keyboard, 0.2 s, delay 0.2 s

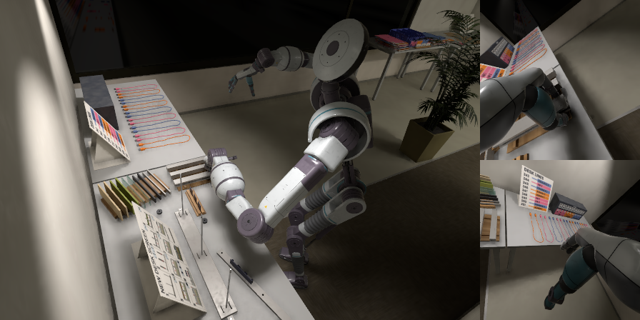R 77 799 1657, 0 100 0, -98 0 21, 119, tips 21 -14 152, 30 130 154, 6 130 155. L -71 1118 1238, 1 100 -1, 45 -1 -89, 19, tips 22 -33 153, 22 -91 155, 9 -54 93. Base. Camera 1150, 5 63 78, 100 -8 0

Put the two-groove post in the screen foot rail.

L> x5 index 1 5 0 middle 0 0 -1
